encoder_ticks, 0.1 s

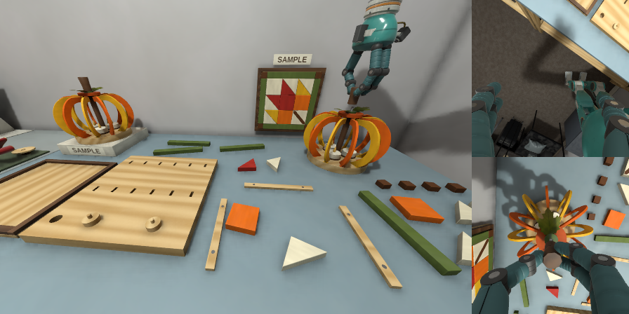R joints 74 89 -58 77 97 -94 -157, 463 -521 196, -2 -1 -100, -96 28 2, 13, tips 0 -16 144, 12 13 146, -12 16 146. L joints 107 110 -71 124 -61 101 -49, 299 371 316, 0 0 -100, 0 -100 0, 126, tips 0 75 145, 12 -74 147, -12 -74 147. Torso joints 477. Base. Head -25 29. Camera 190 -39 237, 79 -37 -48, -43 -90 0
2888,3055,1385,2926,3154,973,266,13,0,-16,144,12,13,146,-12,16,146,3263,3298,1241,3456,1352,3197,1490,126,0,75,145,12,-74,147,-12,-74,147,477,0,0,2048,1761,2373

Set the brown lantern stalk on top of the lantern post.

2879,3056,1385,2922,3154,980,258,0,0,1,137,12,1,141,-12,1,140,3262,3298,1241,3455,1351,3197,1489,126,0,75,145,12,-74,147,-12,-74,147,477,0,0,2048,1760,2373
